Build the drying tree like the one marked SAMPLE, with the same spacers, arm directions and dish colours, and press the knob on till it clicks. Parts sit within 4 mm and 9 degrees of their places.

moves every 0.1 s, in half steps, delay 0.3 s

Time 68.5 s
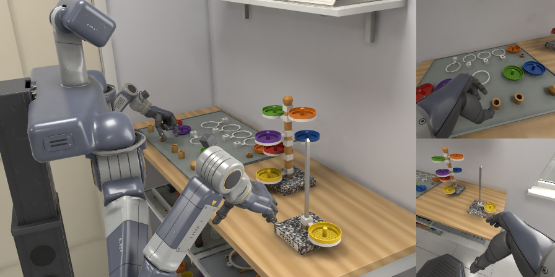C521 R509634487472587541590509543096t515488623i521606624m504606625r487607622l472604602e457647428 L451669705526588461417500445021t515478624i515428626m506457575r490460566l478461559e388643643

L512536478
L508536483t500495500i500505500
L504532488i500506500
L502526492t500495500i500506500
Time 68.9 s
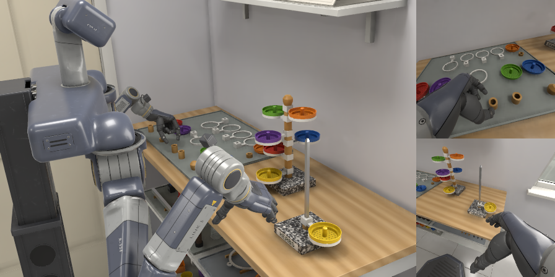C521 R509634487472587541590509543096t515488623i521606624m504606625r487607622l472604602e457647428 L453674702526588461417500445021t515478624i515428626m506457575r490460566l478461559e389647640

L501516494t500496500i500506500
Lt500496500i500506500
Lt500496500i501507500
Lt500496499i500505498m500500499
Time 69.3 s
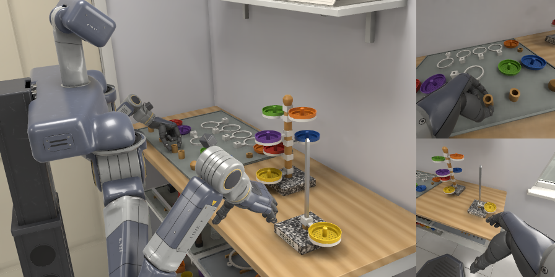C521 R509634487472587541590509543096t515488623i521606624m504606625r487607622l472604602e457647428 L454680701526588461417500445012t515473624i515434626m506457574r490460566l478461559e389650638

L497500499t501494498i501506497m500500497r500500497l501500498
L497496499i501505498
L499472498m500500497r500500497l501500497
L502444496t500494499m500500497r500500497e489482509
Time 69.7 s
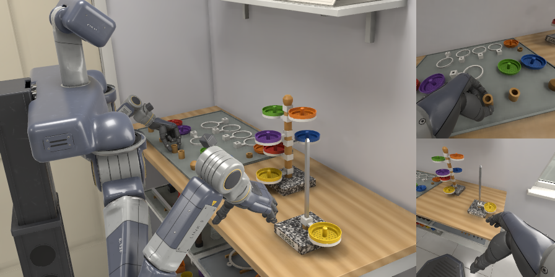C521 R509634487472587541590509543096t515488623i521606624m504606625r487607622l472604602e457647428 L454680701526588461417500445011t515473625i515437625m506457573r490460565l479461559e389650638

L519430477500498500500m500500497l500500498e489488505
L540430454e494500499
L555438437m500500497r500499498l500499498e503510493
L564448429500498500500e509512492
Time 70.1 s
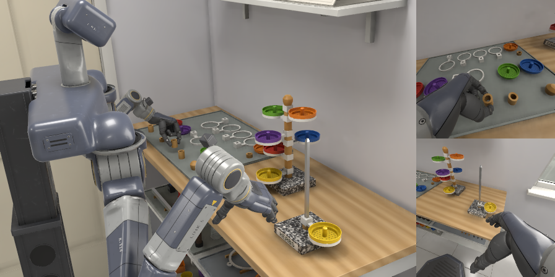C521 R509634487472587541590509543096t515488623i521606624m504606625r487607622l472604602e457647428 L455671699526588461417500444011t515472624i516436626m506456569r490460561l479461556e388648639

L567454426e513510494
L567454426499498498500r499499499e514506500
L567452426499498498500
L568454427499498498500
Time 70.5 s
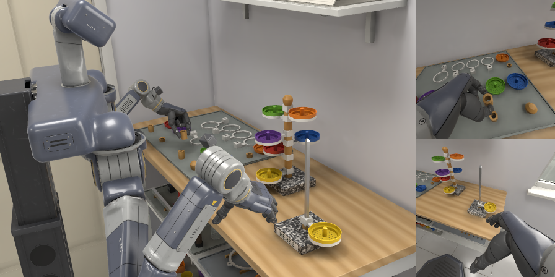C521 R509634487472587541590509543096t515488623i521606624m504606625r487607622l472604602e457647428 L469659684526589462418500443011t515472624i516436626m506456567r490459560l479460554e389650638

L566454428499498498500
L566452428500498500500e531484523
L565452427500498500500e534478528
L564454425e541476529
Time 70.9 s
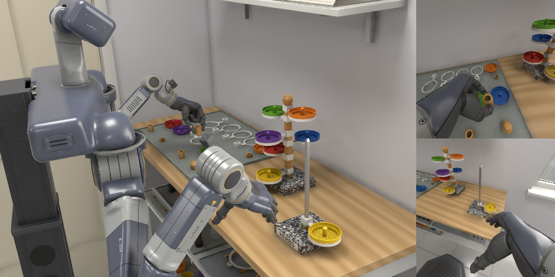C521 R509634487472587541590509543096t515488623i521606624m504606625r487607622l472604602e457647428 L484649669528588462419500442011t515472624i516436626m506456567r490459559l479459554e395650640

L563456423499498498500e550474528
L562456422e557470528
L561456420e564466526
L558456419e569462523
